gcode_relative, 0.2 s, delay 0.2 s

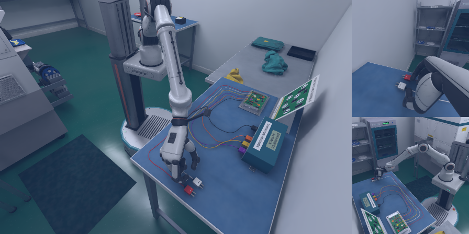R 590 -656 30, 53 -13 -84, -25 -97 -1, 14, tips 24 42 154, 25 92 156, 9 62 105, -14 57 93, -30 55 84. Base. Camera 628 -949 615, -25 67 -70, 92 39 3

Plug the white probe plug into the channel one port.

G91 G1 X3.7 Y-1.5 Z-0.5 A0.0 B-0.6 C-0.4 S13.3
